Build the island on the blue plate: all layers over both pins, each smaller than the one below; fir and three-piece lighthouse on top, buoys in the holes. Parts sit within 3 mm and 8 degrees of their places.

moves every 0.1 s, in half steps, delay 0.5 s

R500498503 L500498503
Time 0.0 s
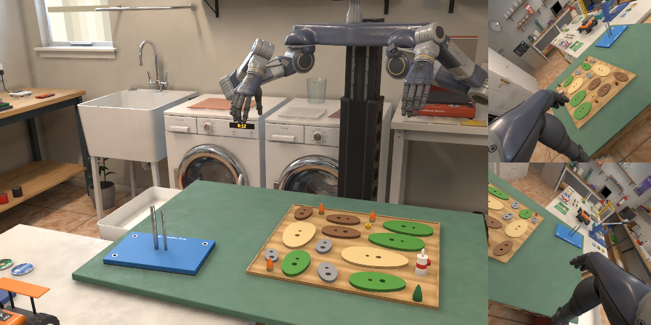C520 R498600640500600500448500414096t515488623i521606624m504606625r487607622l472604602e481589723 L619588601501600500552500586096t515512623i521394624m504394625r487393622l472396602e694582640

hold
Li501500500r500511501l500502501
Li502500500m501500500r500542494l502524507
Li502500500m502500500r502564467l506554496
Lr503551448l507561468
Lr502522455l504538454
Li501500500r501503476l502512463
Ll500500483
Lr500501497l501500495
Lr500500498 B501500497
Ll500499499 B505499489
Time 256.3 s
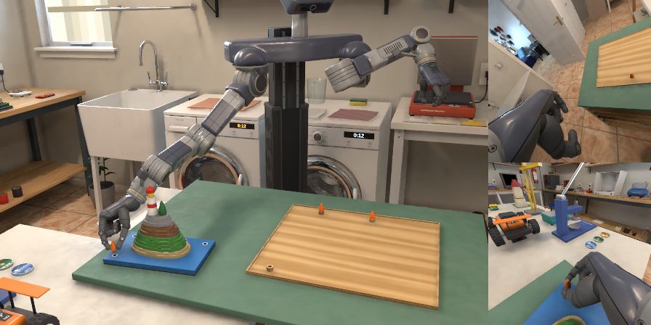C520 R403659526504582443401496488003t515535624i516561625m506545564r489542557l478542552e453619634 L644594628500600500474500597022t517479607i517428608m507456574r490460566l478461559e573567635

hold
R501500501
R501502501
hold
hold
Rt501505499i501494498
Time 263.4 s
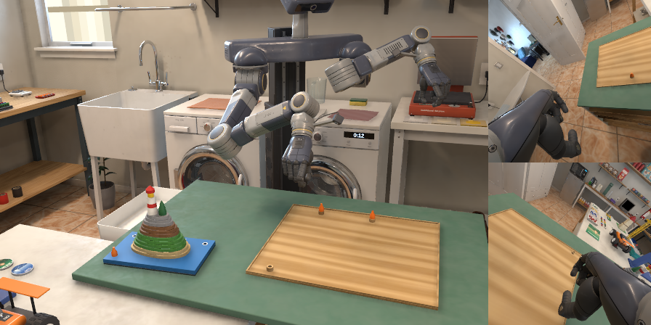C520 R540634560507600496467499406018t517524606i517569608m506544574r490540566l479539560e479615615 L644594628500600500474500597022t517479607i517428608m507456574r490460566l478461559e573567636

R605544528500476506500
R595544526500478506500
R564544518500486503500
R529540509500492500500
R505524503
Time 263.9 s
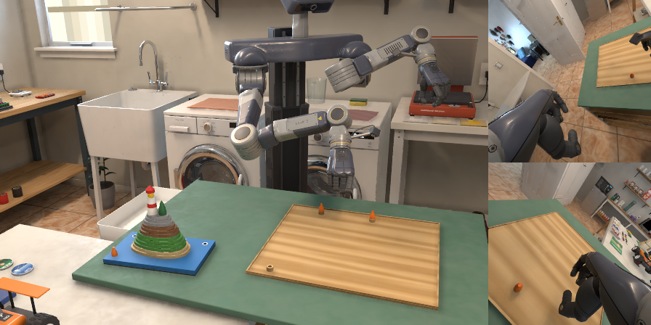C520 R568646567503600500488500401017t517524606i517569607m506544575r490540566l478539559e494614612 L644594628500600500474500597022t517479607i517428608m507456574r490460566l478461559e573567636

R499506501
hold
hold
hold
hold
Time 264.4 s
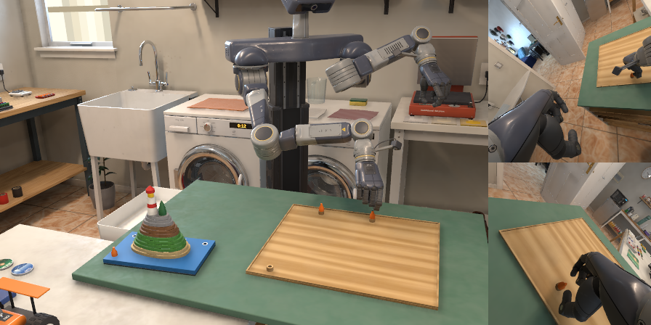C520 R586658571499600500502500400017t517524606i517569607m506544575r490540566l478539559e509615614 L644594628499600500474500597022t517479607i517428608m507456574r490460566l478461559e573567636

R499500501
R497500503
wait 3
R499518499
R500538497e501508504
R500538500499502499500
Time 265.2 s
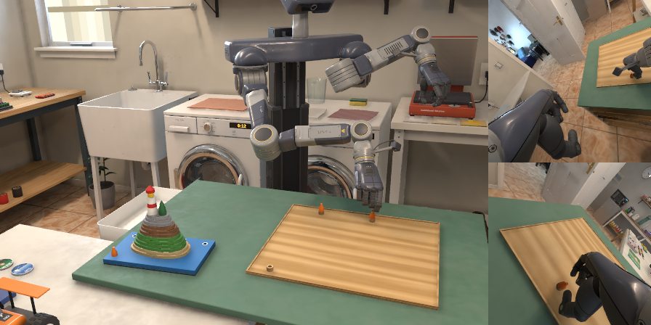C520 R586658571499600500502500400017t517524606i517569607m506544575r490540566l478539559e508616614 L644594628499600500474500597022t517479607i517428608m507456574r490460566l478461559e573567636

R500526500
R499514501500500500500
hold
hold
hold
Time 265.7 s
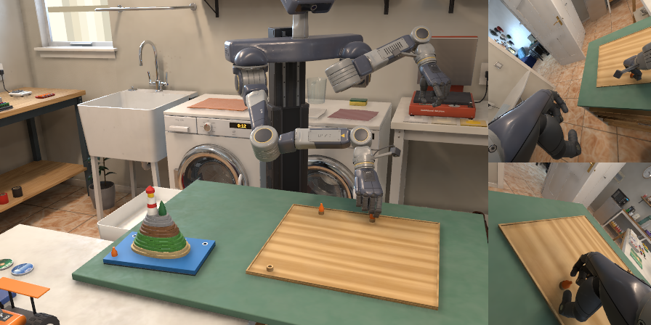C520 R586663570499600500502500400017t517524606i517569607m506544575r490540566l478539559e508617615 L644594628500600500474500597022t517479607i517428608m507456574r490460566l478461559e573567636

Rt500505500i500496500
R500498503
Rt501504500i501495500
Rt501502500i501495500
hold
Rt500502500i500495500
Rt500503500i500495500
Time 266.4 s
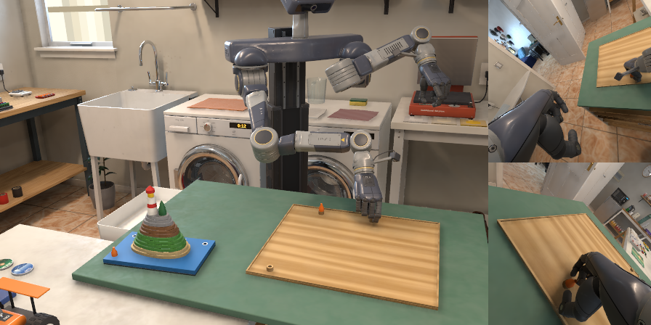C520 R586666570500600500501500400016t517525606i517568607m506544575r490540566l478539559e508618615 L644594628499600500474500597022t517479607i517428608m507456574r490460566l478461559e573567636

Ri500495500
Rt500501500i500499500
Rt500501499i500498499m500500499r500500499
Rt500503498i501496498m500500497r500500497l501500497
hold
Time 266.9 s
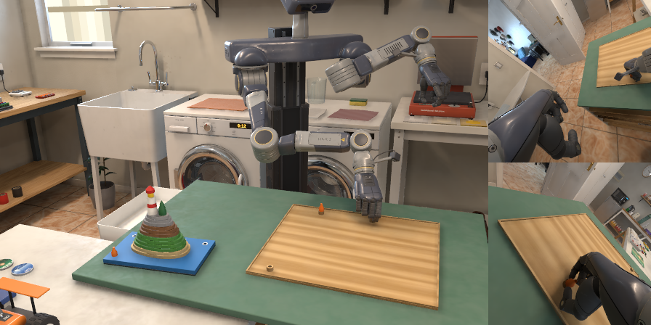C520 R586666570500600500501500400006t518531606i518561608m506544575r490540566l478539559e509618615 L644594628499600500474500597022t517479607i517428608m507456574r490460566l478461559e573567636

R499490501t500504498i501495497m500500497r500500497
R499474501m500500497r500500497l501501498
R490456501t500503499i501494498m500500497l501501498
R475440498m500500497r500500497l500500498
R445446495500502500500m500500497r500500497l500500498e455488489
R413466492500504500500e428502497
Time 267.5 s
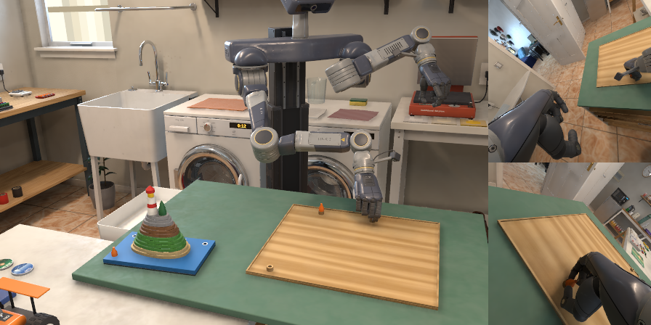C520 R586666570500600500501500400004t518533606i518559608m506544572r490540564l479539557e508618615 L644594628500600500474500597022t517479607i517428608m507456574r490460566l478461559e573567636

R389482489500506500500m500500497r500501498l500501498e410516510
R380490489500506500500e404520521
R379494490500506500500e406518530
R379494490501506501500i501495497m500501498r500501499l500501499e410516537
R379492490501506501500e414512542
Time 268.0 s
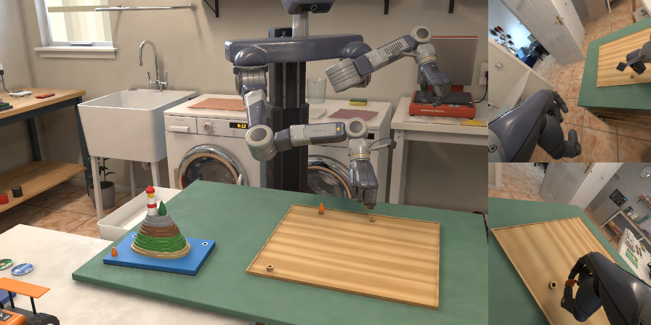C520 R577654569500600500500500400004t518533606i519559609m506544567r490540560l479540554e498616613 L644594628499600500474500597022t517479607i517428608m507456574r490460566l478461559e573567636

R379494490501506501500e418508546
R379492487500506500500r499501499e425506551
R380492489500504500500e430506554
R379494490501504501500e437502556
R379492490501506501500e444498555
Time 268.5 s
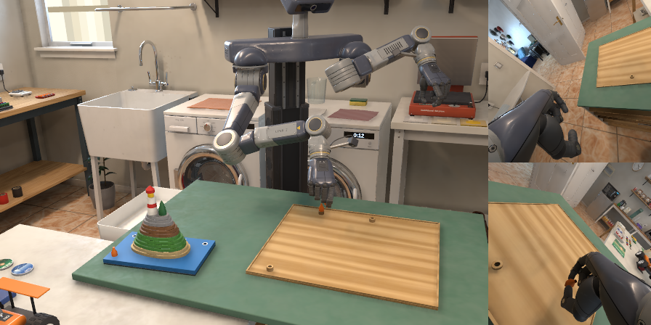C520 R548652566500600500495500400004t518533606i519559609m506544564r490541558l478541552e477621620 L644594628499600500474500597022t517479607i517428608m507456574r490460566l478461559e573567636

R380492489499506501500e451496554
R380492489499506501500e454496551
R380492489500506500500e462492547
R380492489500506500500e466490543
R379492490500506500500e469488538
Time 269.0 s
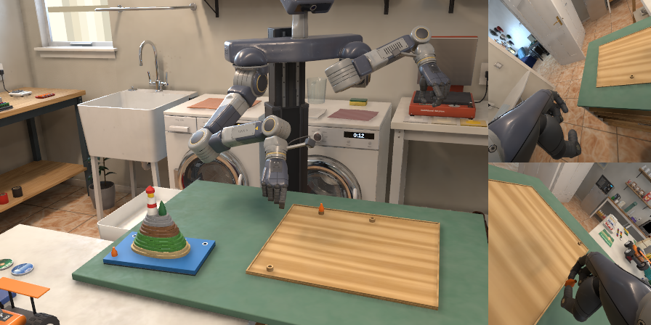C520 R514650563500600500490500400004t518533606i519559608m506545563r490542557l478542551e456623635 L644594628499600500474500597022t517479607i517428608m507456574r490460566l478461559e573567636

R379492490500506500500e474486531
R380490489499506501500e477482526
R380490489499506501500e479480519
R382492490499506501500e481478512
R382492490500506500500
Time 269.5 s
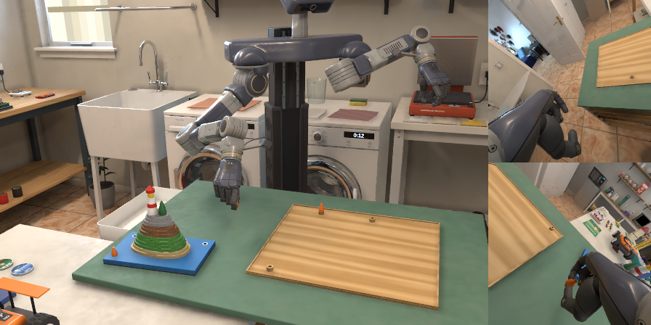C520 R480649559500600500485500401004t518533606i519559608m506545563r490542557l478542551e444621650 L644593628500600500474500597022t517479607i517428608m507456574r490460566l478461559e573567636

R380494491500506500500
R379500490499506501500
R390518491499506501500e492480488
R407546492
R431560494499504501500
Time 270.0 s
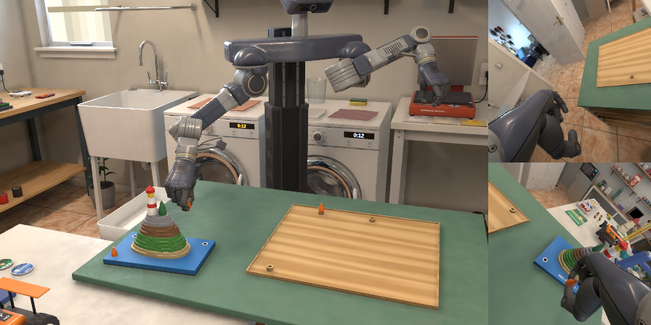C520 R446647556500600500479500402004t518533606i519559608m506545563r490542557l478542551e438616656 L644594628500600500474500597022t517479607i517428608m507456574r490460566l478461559e573567636

R463556498
R484536500
R497514503
hold
hold
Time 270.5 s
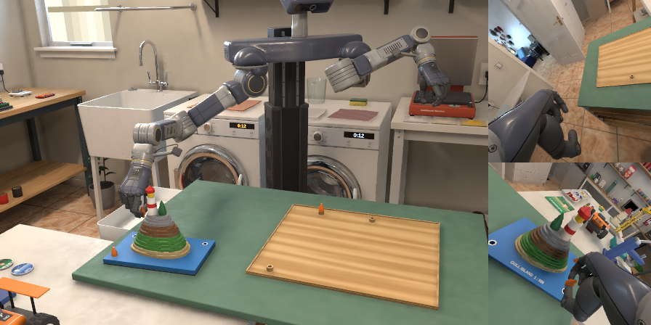C520 R413653553501600500474500403004t518533606i519559608m506545563r490542557l478542551e436612653 L644594628500600500474500597022t517479607i517428608m507456574r490460566l478461559e573567635

hold
hold
R503498500
R506496500
R504496502t501503499i500494496
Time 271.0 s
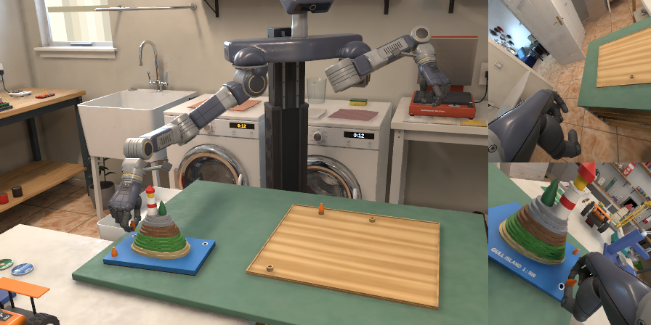C520 R410660553500600500474500404004t518533606i519559608m506545563r490542557l478542551e437613653 L644594628500600500474500597022t517479607i517428608m507456574r490460566l478461559e573567635

hold
hold
R503502503
R504506504
R504510504
R503514503
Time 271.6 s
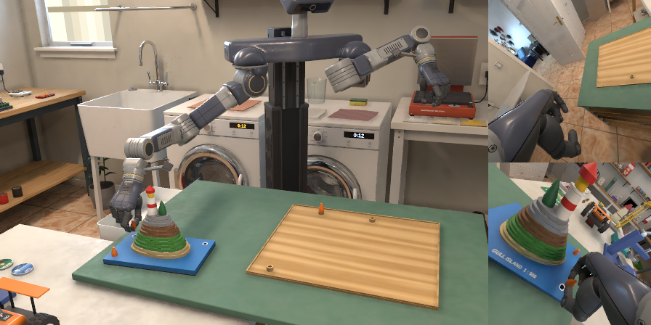C520 R410660552500600500474500404004t518533607i518559608m506545563r490542557l478542551e437613653 L644594628500600500474500597022t517479607i517428608m507456574r490460566l478461559e573567635

R501516501
R501514501
hold
hold
hold
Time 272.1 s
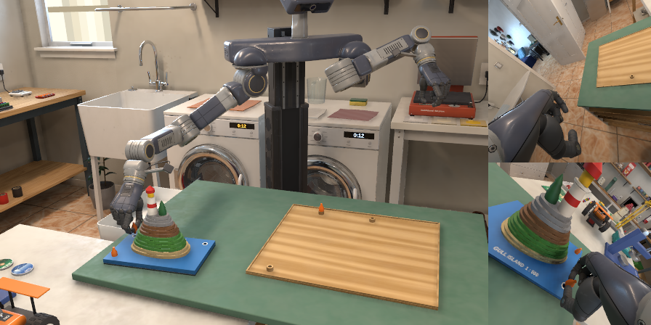C520 R410662553500600500474500404004t518532607i518559608m506545563r490542557l478542551e438614653 L644594628500600500474500597022t517479607i517428608m507456574r490460566l478461559e573567635

R501502501
R501504501
R503502503
hold
hold
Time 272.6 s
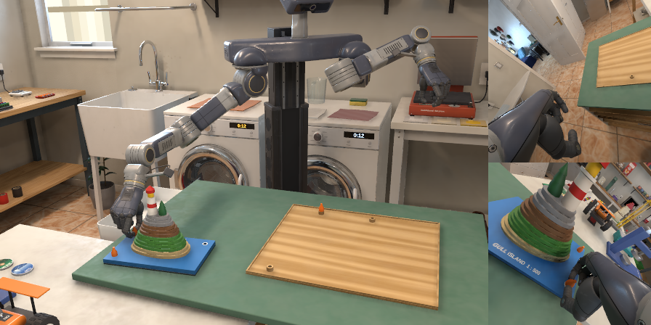C520 R410665553500600500474500404004t518532607i518559608m506545563r490542557l478542551e439615653 L644594628500600500474500597022t517479607i517428608m507456574r490460566l478461559e573567635

Rt500502499i501496498
R501498501t500501499i500498499
Rt500499500i500501500
R501498501500498500500t500497501i500502500
Rt500496501i500503500
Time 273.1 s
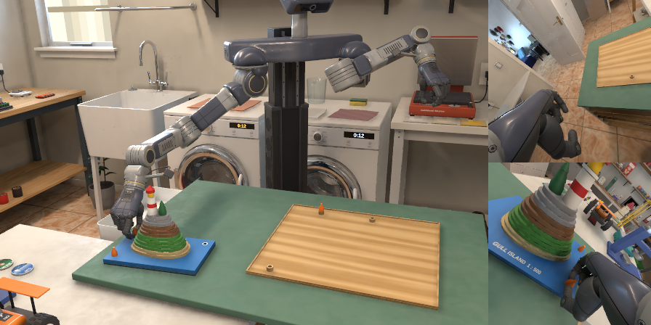C520 R410666553500600500474500404004t518532607i518559608m506545563r490542557l478542551e439616653 L644594628500600500474500597022t517479607i517428608m507456574r490460566l478461559e573567635

R500496503t500495500i500504500
Rt499494499i499508499m500499505r500498503l500499502
R500494503t499496499m500500506r500498506l501498505
R503482503m500500506
R503466503m500500506l500499502
R507456505m500499505r500500502l500500502e487482503
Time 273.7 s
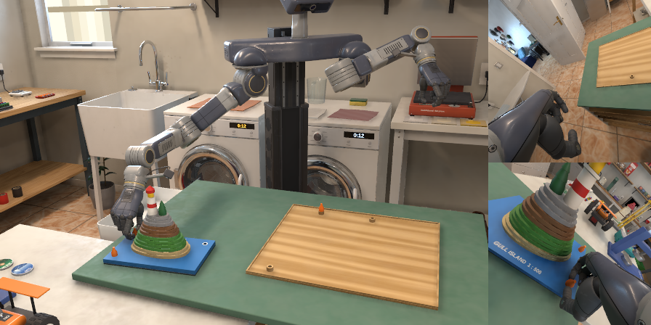C520 R410666552500600500475500403008t518530607i518561608m506545563r490542557l478542551e439616652 L644594628500600500474500597022t517479607i517428608m507456574r490460566l478461559e573567635

R518452505r500500502
R549448513500494500500
R581448522500488500500m500500501r500500502l500500502
R605464528500486500500e500514527
R614484530501484499500e504518523
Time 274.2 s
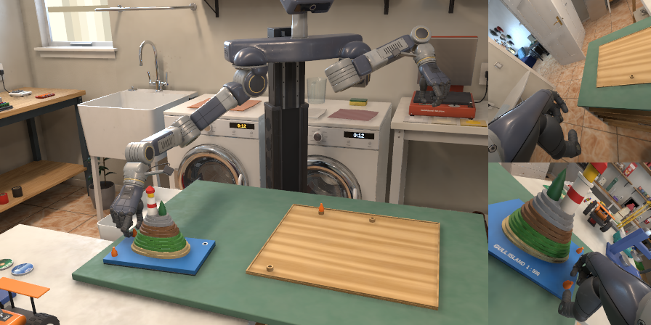C520 R410662553500600500474500403017t518524606i517569607m506544570r490540563l479539556e438615653 L644594628500600500474500597022t517479607i517428608m507456574r490460566l478461559e573567635

R617496530501484499500r500500501l501500501e510524518
R620500530500484500500e513526512
R621500531500482500500e515524508
R620498530501482499500e516520500
R619498531501484499500e515518492
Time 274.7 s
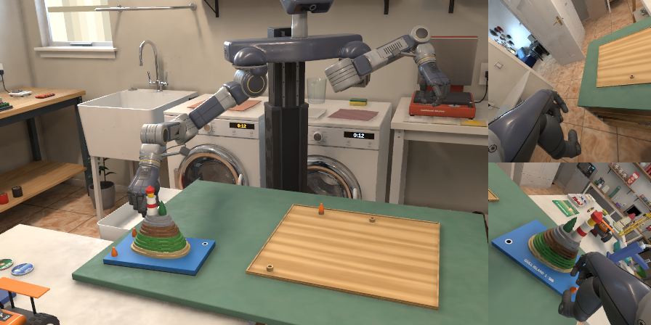C520 R426650556500600499481499402017t517524606i517569607m506543574r490540565l478539559e436615659 L644593628500600500474500597022t517479607i517428608m507456574r490460566l478461559e573567635

R619500531501484499500e516518488
R620500530501484499500e518516481
R619498528500484500500e520512474
R617498530500482500500e520512469
R619498531500482500500e525510462
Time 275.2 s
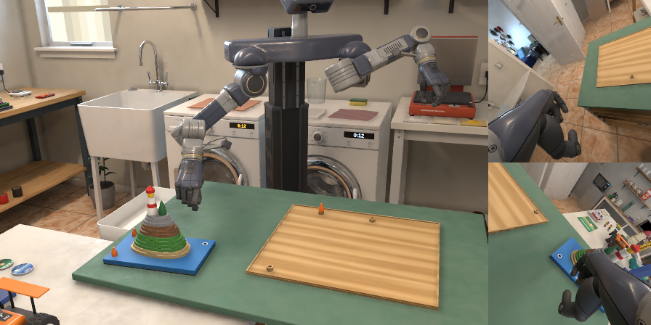C520 R462650565500600500498500400017t517524606i517569607m506543574r490540566l479539560e441623662 L644594628500600500474500597022t517479607i517428608m507456574r490460566l478461559e573567636

R619500531501484499500e528508456
R617500530500484500500e531506448
R617500530500484500500e537504443
R619498531500484500500e545502439
R619498531500484500500e552500438
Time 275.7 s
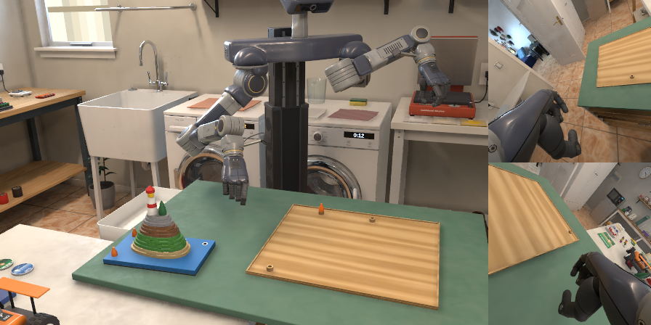C520 R491650572500600500512500401017t517524606i517569607m506543574r490540566l479539560e445626657 L644594628500600500474500597022t517479607i517428608m507456574r490460566l478461559e573567636

R617500530500484500500e556498437
R605510528499484499500e554500449
R588520524499488499500e549504465
R557530516501492499500
R528536510
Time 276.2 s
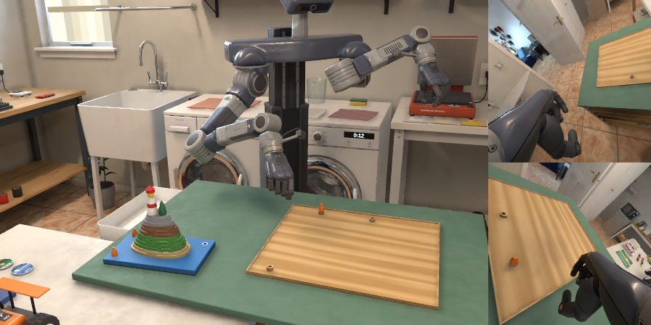C520 R524650579499600500528500404017t517524606i517569607m506543574r490540566l479539560e454627643 L644593628500600500474500597022t517479607i517428608m507456574r490460566l478461559e573567636

R508524503499498499500
hold
hold
hold
hold
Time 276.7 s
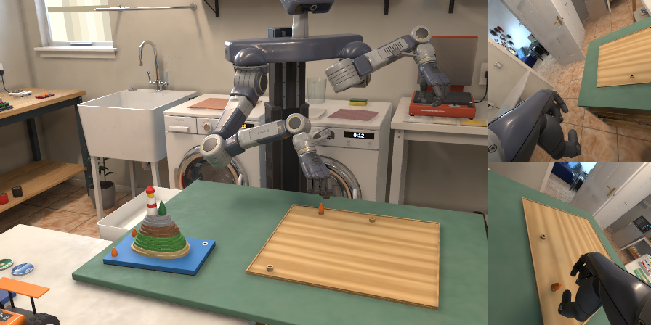C520 R550654586499600501539501408017t517524606i517569607m506543574r490540566l479539560e468628631 L644594628500600500474500597022t517479607i517428608m507456574r490460566l478461559e573567636

hold
hold
R497500503
hold
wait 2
R499518501
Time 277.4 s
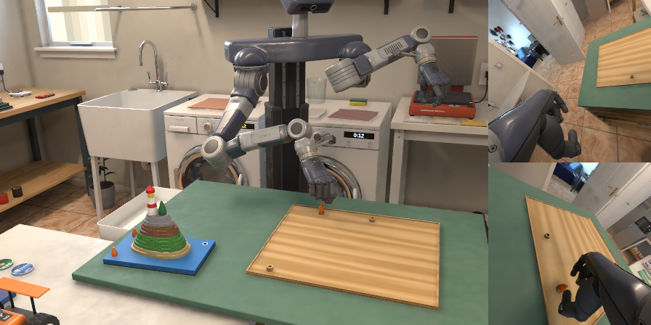C520 R551657586500600500540500408017t517524606i517569607m506543574r490540566l479539560e468629633 L644594628500600500474500597022t517479607i517428608m507456574r490460566l478461559e573567636

R499538501
R500538503
R500528503
R500516503
hold
hold
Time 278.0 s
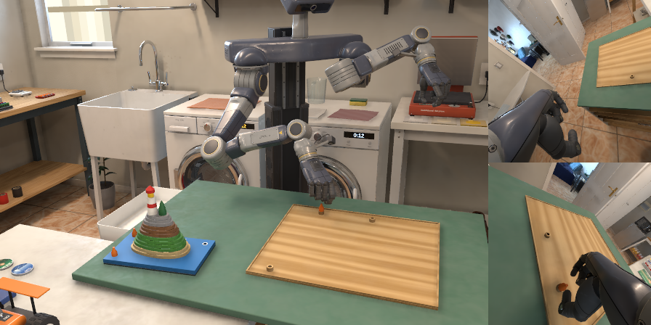C520 R550659586500600500540500408017t517524606i517569607m506543574r490540566l479539560e468630634 L644594628500600500474500597022t517479607i517428608m507456574r490460566l478461559e573567636

hold
Rt500505500i500496500
hold
Ri500496501
Rt500502500i501495500
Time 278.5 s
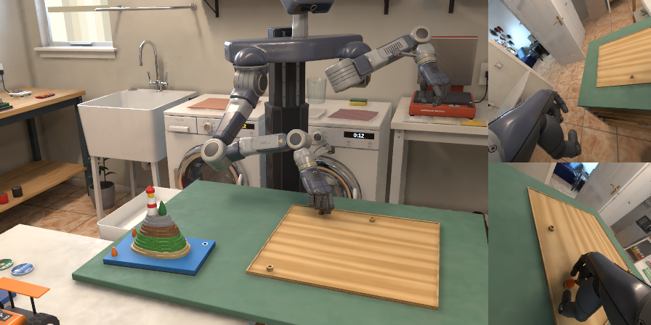C520 R550666586500600500540500408017t517524606i517569607m506543574r490540566l479539560e468633637 L644594628500600500474500597022t517479607i517428608m507456574r490460566l478461559e573567636

Ri501495500
Rt500502500i501495500
Rt500503500i500495500
Rt500503500i500495500
Rt500500499i500499500
Rt500501498i500498498m500500499r500500499l500500499
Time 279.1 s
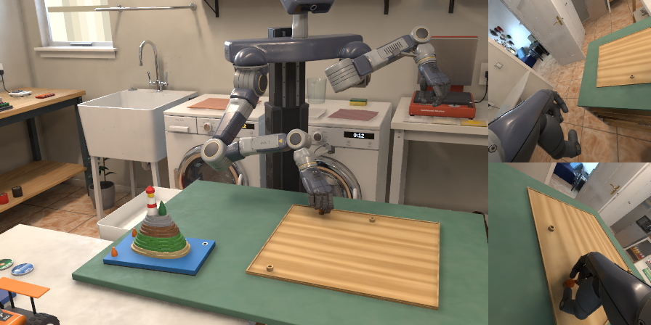C520 R550666586500600500540500408009t518530606i518564608m506543574r490540566l479539560e468633637 L644594628500600500474500597022t517479607i517428608m507456574r490460566l478461559e573567636

Rt501503498i501496497m500500497r500500497l500500497
hold
R500490503t500503499m500500497r500500497
R500474503i501495498m500500497r500500497l501501498e500486484
R492456497m500500497l501501498
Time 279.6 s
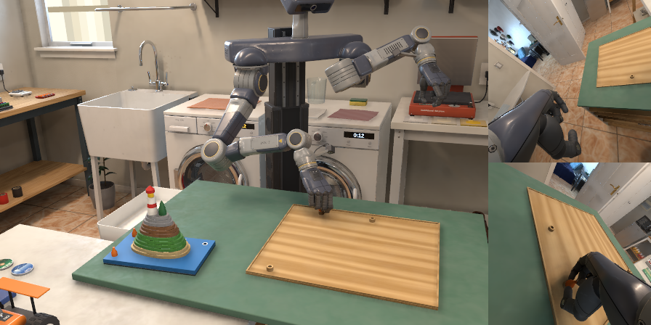C520 R550666586500600500540500408005t517531606i518559608m506543574r490540566l479539560e468633637 L644594628500600500474500597022t517479607i517428608m507456574r490460566l478461559e573567636

R477442489m500500497r500500497l501501498
R452448476m500500497r500501497l500500498
R424470460500498500500
R404490449500496500500m500500497r500501498l500500498e442480528
R394498444500496500500e443478532
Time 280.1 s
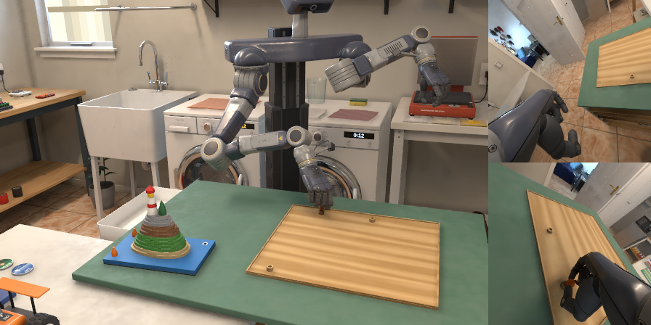C520 R550662586500600500540500408004t518533606i518559608m506543570r490540562l479540556e467632636 L644594628500600500474500597022t517479607i517428608m507456574r490460566l478461559e573567636

R393502443500496500500e451480533
R393502443m500501499r500501499l500501499e460482527
R393502443500498500500e466480519
R393502443500496500500e472478511
R393502443499496501500e477476504
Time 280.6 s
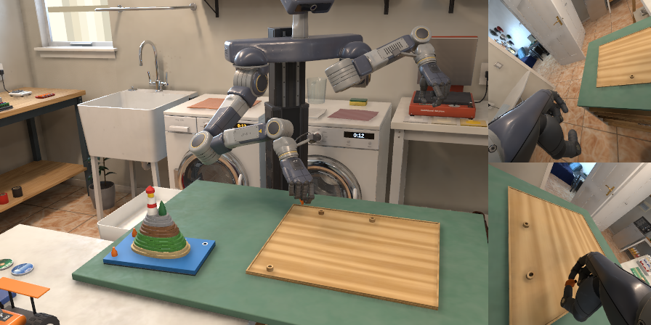C520 R528654574500600500542500409004t518533606i518559608m506544565r490541558l479540553e455625640 L644594628500600500474500597022t517479607i517428608m507456574r490460566l478461559e573567636

R393502443499496501500e483476496
R393502443e489476488
R396502443500496500500e494474481
R398502446e500474473
R403502447499496501500e505474466
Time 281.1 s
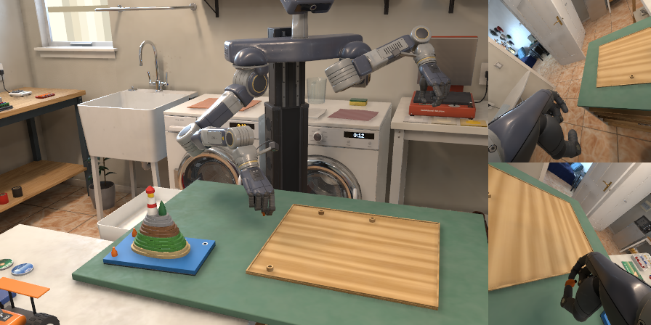C520 R501655559500600501545501411004t518533606i518559608m506544564r490542557l478541552e447621645 L644594628500600500474500597022t517479607i517428608m507456574r490460566l478461559e573567636

R422510460e508480469
R452522476
R478522490
R493512498
hold
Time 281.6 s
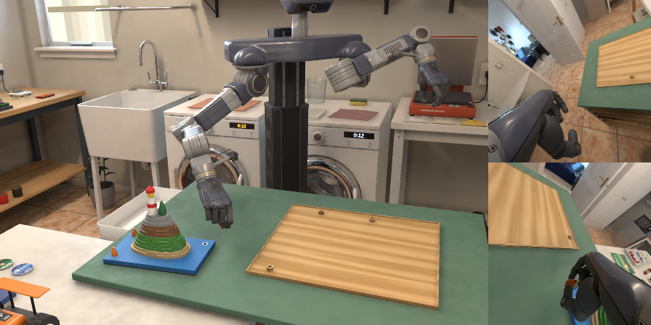C520 R469656541500600501548501412004t518533606i518559608m506544564r490542557l478541552e444612639 L644594628500600500474500597022t517479607i517428608m507456574r490460566l478461559e573567636

hold
hold
hold
R503496503
hold
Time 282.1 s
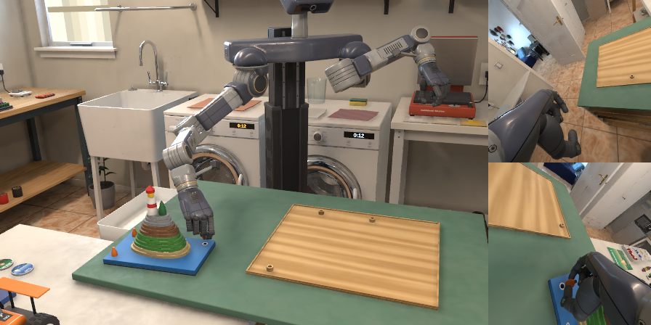C520 R462660538500600500549500413004t518533606i518559608m506544564r490542557l478541552e446612636 L644594628500600500474500597022t517479607i517428608m507456574r490460566l478461559e573567635

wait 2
R503502503
R503506503
R503510503499500499500
R503514503
R500516503
R500514503
R503506503
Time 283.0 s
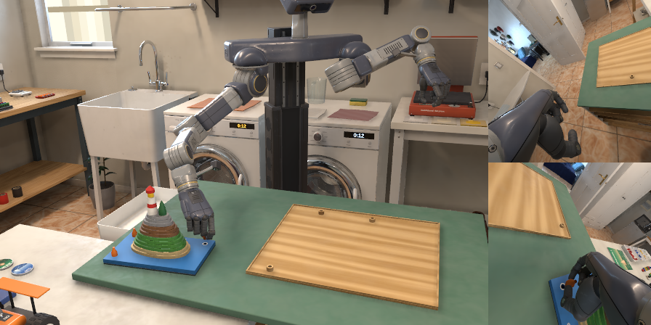C520 R463661538500600500548501413004t518533606i518559608m506544564r490542557l478541552e446612636 L644594628500600500474500597022t517479607i517428608m507456574r490460566l478461559e573567636

R503500503
hold
hold
R501502501
R501504501
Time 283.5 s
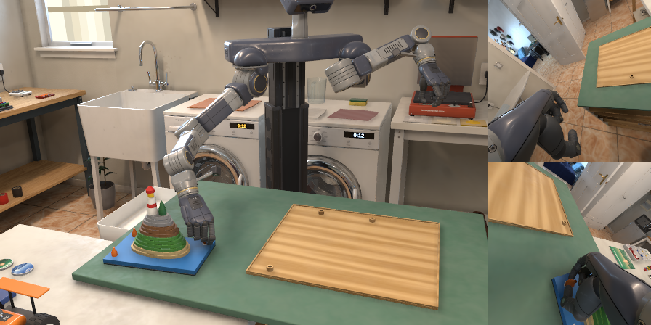C520 R463665538500600500548500413004t518533606i518559608m506544564r490542557l478541552e447614637 L644594628500600500474500597022t517479607i517428608m507456574r490460566l478461559e573567636

R503502503
hold
hold
hold
Rt499501500i500497499
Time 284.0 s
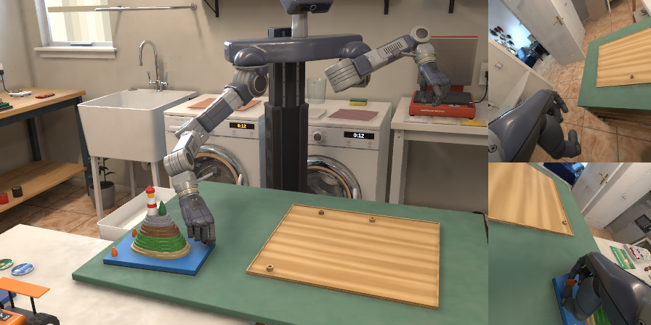C520 R463666538500600500548500413004t518533606i518559608m506544564r490542557l478541552e447614637 L644594628500600500474500597022t517479607i517428608m507456574r490460566l478461559e573567636

R501498501500498500500t501500500i500499500
Rt500498500i500502500
Rt500496501i500503499
Rt500496501i500504500
Rt499493501i499508500m500499503r500500502l500500501
Rt499495500m500499506r500498503l501498503
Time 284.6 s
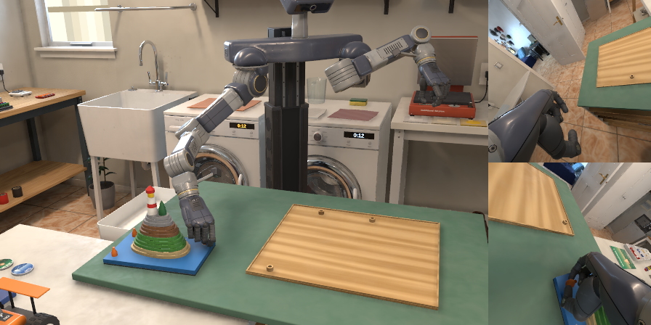C520 R463666538500600500549500413004t518533606i518560608m506544564r490542557l478541552e447614637 L644594628500600500474500597022t517479607i517428608m507456574r490460566l478461559e573567636

R500494503t499497499m500499507r500499506l501498504
R501482504m500500506l500499502
R501466504m500500504r500500504l500498503
R500454503500502500500m500500503
R495446507500504500500r500500502l501499503e483476502
